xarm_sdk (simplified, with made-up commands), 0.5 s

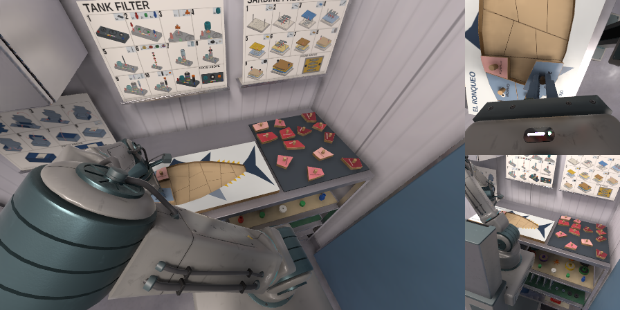R 385 278 67, 4 -14 -99, -96 -28 0, 11. Base. Head -17 49. Camera -2 128 640, 63 -19 -75, -29 -96 0
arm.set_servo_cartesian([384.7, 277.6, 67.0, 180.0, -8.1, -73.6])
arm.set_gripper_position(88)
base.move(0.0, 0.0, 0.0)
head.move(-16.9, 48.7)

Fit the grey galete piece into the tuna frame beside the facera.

arm.set_servo_cartesian([384.4, 277.1, 53.1, 179.9, -8.2, -74.1])
arm.set_gripper_position(0)
base.move(0.0, 0.1, 0.0)
